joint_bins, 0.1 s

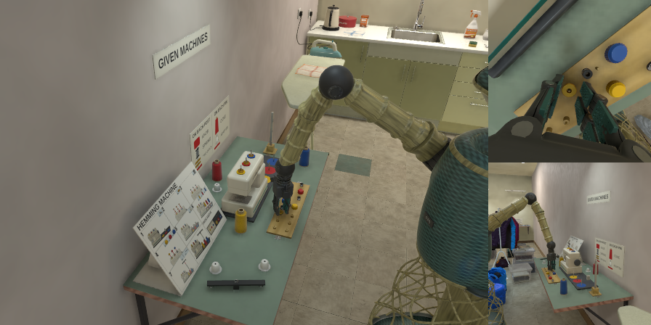R joints 126 3 -21 113 49 -21 16, 627 -422 784, 1 0 -100, -98 -21 -1, 33. Torso joints 627. Base. Camera 921 979 1933, -7 -84 -54, -100 7 2

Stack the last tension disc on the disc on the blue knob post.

127 128 128 128 128 128 128 75 128 128 128 128
